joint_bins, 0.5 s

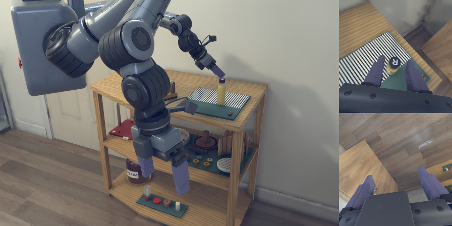R joints 131 20 84 122 66 21 -81, 151 -621 233, 13 -4 -99, -37 92 -9, 94. L joints 96 23 -106 84 -49 -28 -42, 697 80 162, 69 -10 -72, -14 -99 0, 44. Torso joints 513. Base. Camera -54 -1152 659, 34 83 -44, 92 -39 -2

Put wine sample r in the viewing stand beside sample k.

128 128 128 128 128 128 128 255 114 119 121 104 148 131 112 119 128 128 128 128
